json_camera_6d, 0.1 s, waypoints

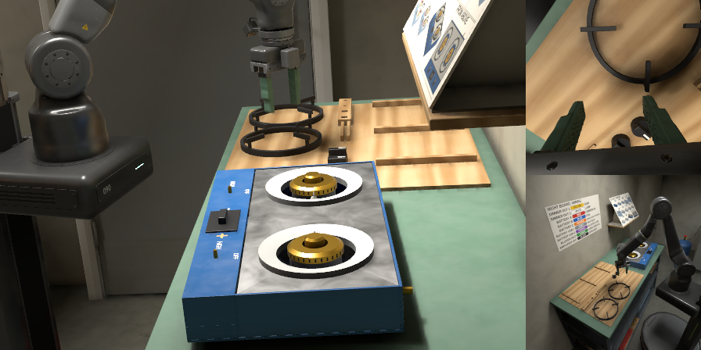R 39 -148 1781, 9 94 33, 74 -29 61, 62. Base. Camera 1416, -8 -94 -34
{"arm": {"position": [0.039, -0.148, 1.781], "rotation": [-0.671, -0.189, 0.717, 0.736, -0.287, 0.614], "gripper": 0.062}, "base": [0.000, 0.000, 0.000]}

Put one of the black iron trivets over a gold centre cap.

{"arm": {"position": [0.035, -0.148, 1.856], "rotation": [-0.661, -0.202, 0.723, 0.746, -0.283, 0.603], "gripper": 0.062}, "base": [0.000, 0.000, 0.000]}
